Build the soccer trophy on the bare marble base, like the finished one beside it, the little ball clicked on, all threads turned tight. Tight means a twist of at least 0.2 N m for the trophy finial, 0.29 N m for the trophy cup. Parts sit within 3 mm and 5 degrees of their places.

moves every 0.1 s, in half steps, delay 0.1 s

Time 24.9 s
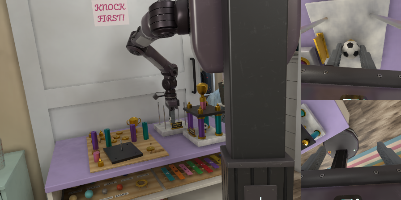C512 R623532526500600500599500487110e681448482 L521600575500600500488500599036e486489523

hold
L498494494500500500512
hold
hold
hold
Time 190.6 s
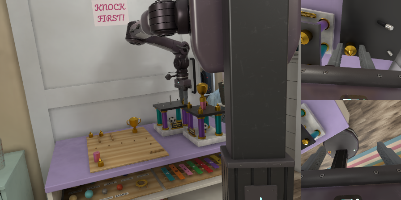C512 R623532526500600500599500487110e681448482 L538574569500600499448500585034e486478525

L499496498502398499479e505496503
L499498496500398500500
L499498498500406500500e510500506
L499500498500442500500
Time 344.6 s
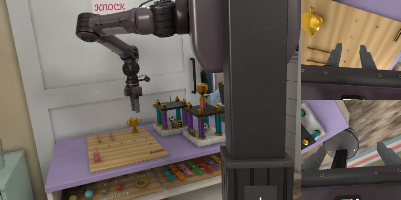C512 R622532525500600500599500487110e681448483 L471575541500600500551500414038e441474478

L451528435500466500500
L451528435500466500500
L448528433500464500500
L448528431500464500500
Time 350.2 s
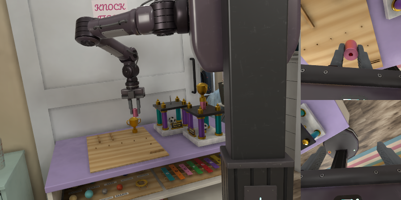C512 R623532526500600500599500487110e680447483 L477573546500600500598500482027e444475486

L577458560
L579460555
L581460554500498500500
L583460554e561468570
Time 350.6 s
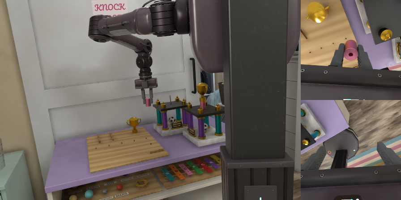C512 R623532526500600500599500487110e680447482 L495564559500600500598500482027e454472502

L582460550e571460570
L584458549e575460562
L583462544e578466555
L575466539e573478546
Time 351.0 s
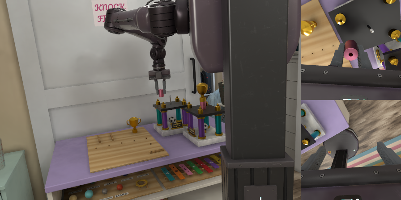C512 R623532526500600500599500487110e680447482 L513556571500600499598500483027e470463516

L555488526e555494533
L528512513
L509514504
hold
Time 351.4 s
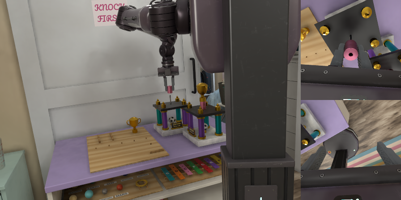C512 R623532526500600500599500487110e681447482 L521556575500600499599500483027e478463520

hold
hold
L501502496502500499500
L501508496
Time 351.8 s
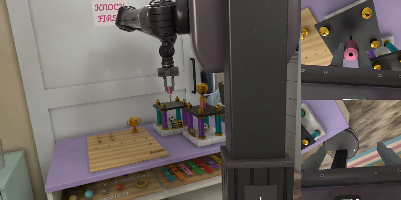C512 R623532526500600500599500487110e681447482 L521557575500600500598500483027e477463520

L499510496
L498510499
L498508499
L499508498
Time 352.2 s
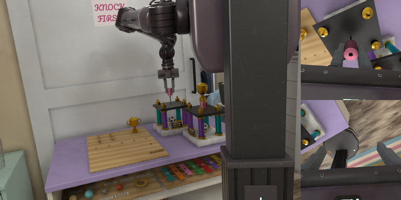C512 R623532526500600500599500487110e680447482 L521559575500600500598500483027e477464520

hold
hold
hold
L499520496
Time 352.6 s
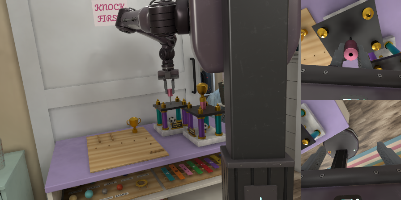C512 R623532526500600500599500487110e680447482 L521560575500600500598500483027e477464520

L499542496
L501546498
L499538498
L499526498502500499500
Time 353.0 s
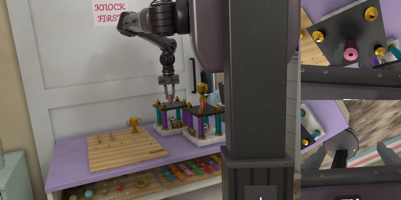C512 R623532526500600500599500487110e680447482 L521569575500600500598500483027e478469521

L501518498
hold
hold
L499498498
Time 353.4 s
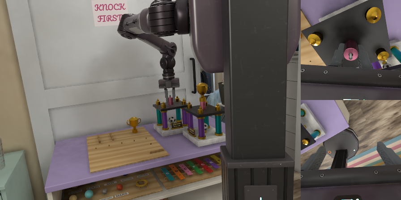C512 R623532526500600500599500487110e680447482 L521572575500600501598500483027e479470522

hold
L499498498500500500512
hold
hold
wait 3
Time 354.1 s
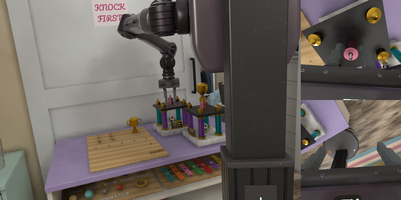C512 R623532526500600500599500487110e680447482 L521572575500600501598500483039e479470522

L499494496500500500528
L499468496
L501438498500498500500
L499424496500490500500
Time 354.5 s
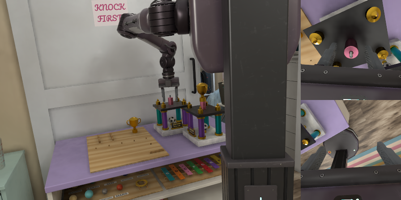C512 R623532526500600500599500487110e680447482 L521567575500600501599500483067e477467521

L493428496500478500500
L479448498500470500500
L466470497500466500500e492480492
L462488496498464501500e493476491
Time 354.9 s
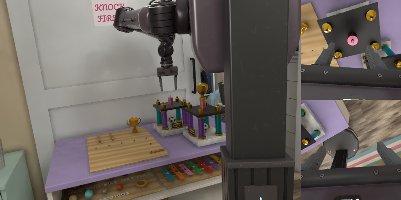C512 R623532525500600500599500487110e680447482 L518554575500600501600500501067e473462518

L462502496500464500500
L462510498500464500500
L464512497500464500500
L466514497500462500500
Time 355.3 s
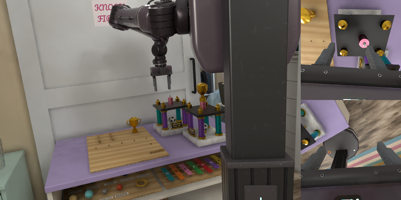C512 R623532526500600500599500487110e680447482 L509555575500600501596500529067e469462515

L470514496501462502500
L470514496501464502500
L472514497500464500500
L472514497500464500500
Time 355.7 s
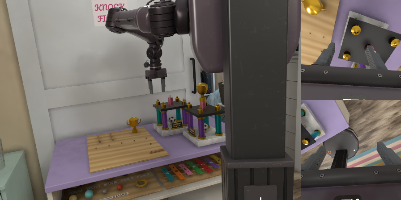C512 R623532526500600500599500487110e680447482 L502558574499600500583500555067e466465513

L472512497500464500500
L472514497500464500500
L472514497500464500500
L474512497500464500500
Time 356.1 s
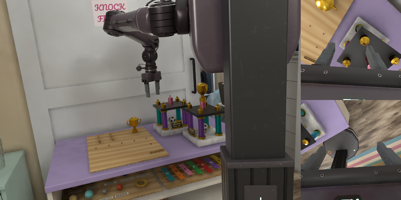C512 R623532526500600500599500487110e680447482 L496562574499600500565500576067e464468512

L474512495500464500500
L472512497500464500500
L472514497500464500500
L474514497500464500500e496506499
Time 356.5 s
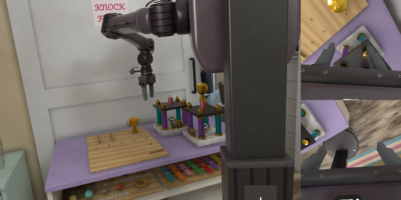C512 R623532526500600500599500487110e680447482 L490565574500600500541500591067e462471510

L472514497502464499500e499502498
L472514495500464500500e498510499
L472512495500462500500e499514498
L472514497500464500500
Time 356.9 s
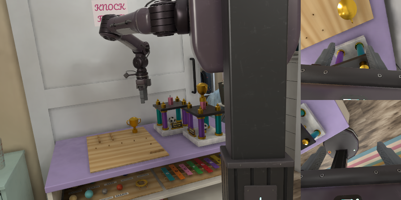C512 R623532526500600500599500487110e680447482 L483569574500600500513500599067e460472508

L470514498500464500500
L468516496500464500500
L468514496502464501500
L468516496501464502500
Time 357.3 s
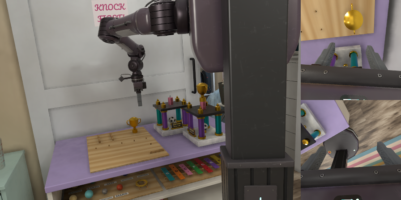C512 R623532526500600500599500487110e680447482 L476572574500600500485500599067e459475507

L466518497500464500500
L468526496500464500500
L472532497500464500500
L482538497502472499500
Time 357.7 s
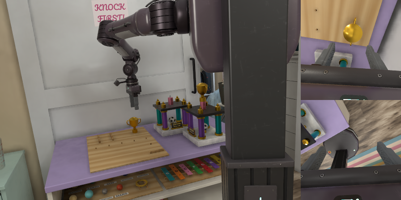C512 R623532526500600500599500487110e680447482 L468578574500600499457500590067e459479507

L491540496502484499500
L497526497500492500500
hold
hold
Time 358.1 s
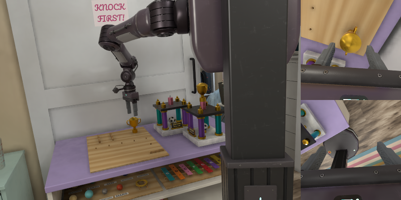C512 R622532526500600500599500487110e680447482 L466585574500600500447500585067e460482507

hold
hold
hold
L504512499
L504528499
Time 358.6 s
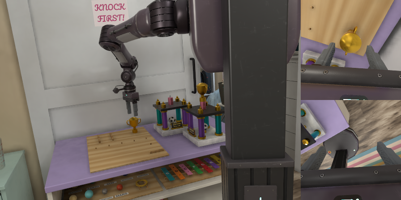C512 R623532526500600500599500487110e680447482 L466585574500600500447500585067e460482508

L503536497
L503534495
L501526496
L501514498
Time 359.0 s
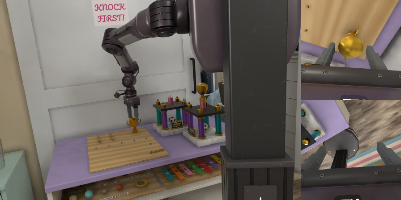C512 R623532526500600500599500487110e680447482 L467593574500600500447500585067e462486509

L501506498
hold
hold
L503496497501500502480
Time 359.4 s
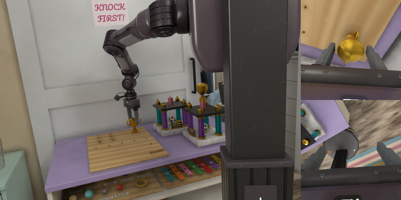C512 R623532526500600500599500487110e680447482 L467595574500600500447500585067e463487509

hold
hold
hold
hold
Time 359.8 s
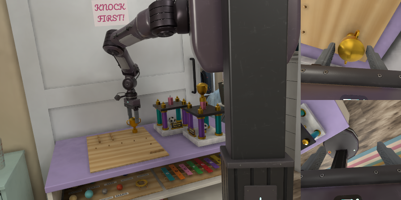C512 R623532526500600500599500487110e680447482 L467595574500600500447500585061e463487509

hold
hold
hold
L501468498
L501436498e487468497
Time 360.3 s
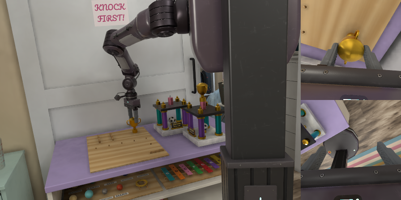C512 R623532526500600500599500487110e680447482 L467594574499600500447500585053e462485509

L508414498e485456492
L515404496500496500500
L528402496500494500500
L543408497500494500500
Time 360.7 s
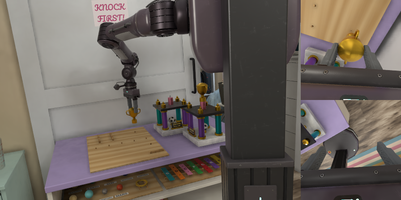C512 R622532525500600500599500487110e681447482 L469575574500600501445499584053e457476505

Re497500503 L560416500500494500500e511458511
L570424499498492501500e522446521
Re499506504 L577430500498492501500e529448523
L584438497500492500500e534452526
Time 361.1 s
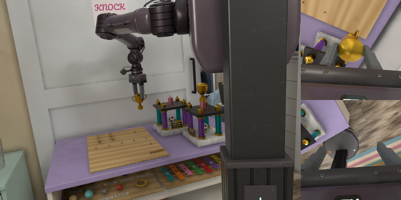C512 R622532526500600500599500487110e681447482 L482557574499600500441499581053e460466507

L588446496500492500500e538458527
L591450498500492500500e543460528
L591452498500494500500e550462530
L591454500499494498500e556462530
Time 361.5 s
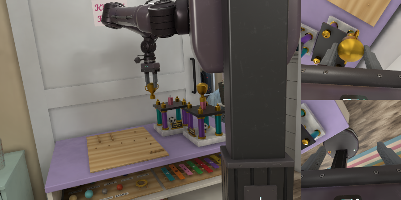C512 R623532526500600500599500487110e681448482 L502545574499600500436499577053e468456512

L587462499499494498500e557466528
L581472499500496500500e555476526
L551502498500496500500e537500523
L520530499
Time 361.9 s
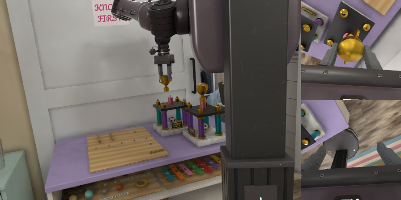C512 R623532526500600500599500487110e681448482 L520539575499600500433499575053e478451517

L503526497
hold
hold
hold
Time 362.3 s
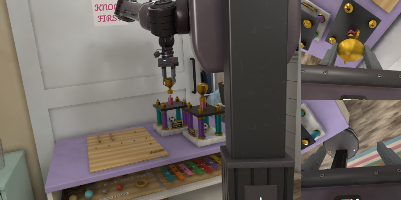C512 R623532526500600500599500488110e681448482 L521543575500600500433500574053e478453518

L499504498
L500508500499500502500
L500510500
L499508498
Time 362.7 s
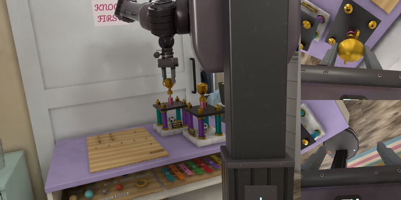C512 R623532526500600500599500487110e681448482 L521544575499600499433500574053e479454519

L499512496
L499514496
L499510498
L499506498
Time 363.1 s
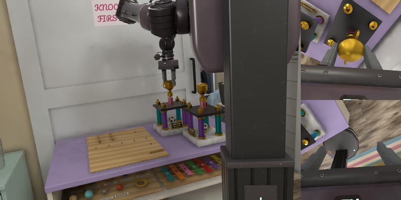C512 R623532525500600500599500487110e681448482 L521548575499600499433500574053e479455519

hold
hold
L501502498500542500500
L501502498500584500500
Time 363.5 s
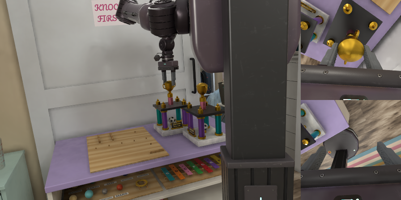C512 R623532525500600500599500487110e681448483 L521548575499600499436500577053e479455519

L501502496500598500500e513482501
L501502496500602500500
L501502496500602500500e506494500
L501502496500600500500
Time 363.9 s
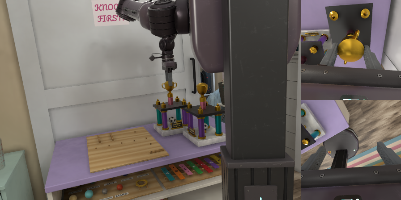C512 R623532526500600500599500487110e681448483 L521548575498600500505500600053e480451518

L501500496500602500500e503504503
L501500496500600500500
L501500496500600500500e501508504
L501500496500602500500
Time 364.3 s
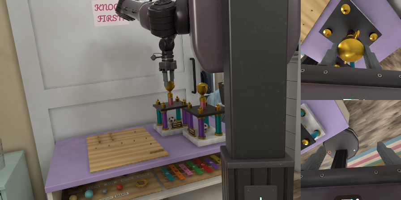C512 R623532526500600500599500487110e681448482 L521548575499600501573500568053e479452518

L501500496500600500500e505502503
L501500496500600500500
L499500496500600500500e504506505
L499500496501600502500
